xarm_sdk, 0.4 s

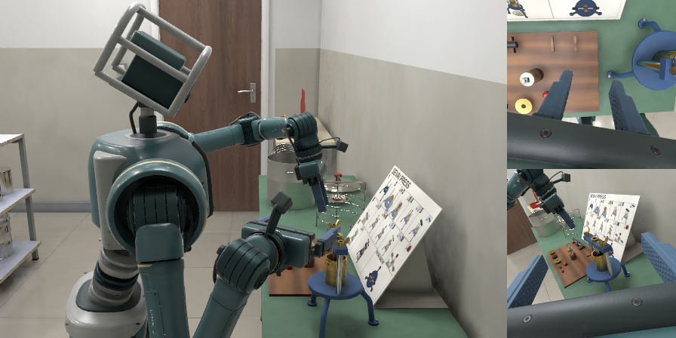R 301 -279 324, 60 80 -7, 80 -61 -3, 110. L 455 90 238, 27 -12 -96, -40 -92 0, 44. Base. Camera 88 -1098 655, 15 96 -26, 99 -15 0
right.set_servo_cartesian([300.9, -278.6, 324.0, -155.5, -85.6, 28.2])
right.set_gripper_position(850)
left.set_servo_cartesian([455.1, 90.2, 237.5, 179.8, -16.9, -23.6])
left.set_gripper_position(341)
base.move(0.0, 0.0, 0.0)

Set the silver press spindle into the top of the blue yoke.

right.set_servo_cartesian([300.9, -278.6, 323.9, -155.5, -85.6, 28.3])
left.set_servo_cartesian([456.4, 136.1, 204.7, 172.6, -9.2, 15.8])
base.move(0.0, -0.1, 0.0)
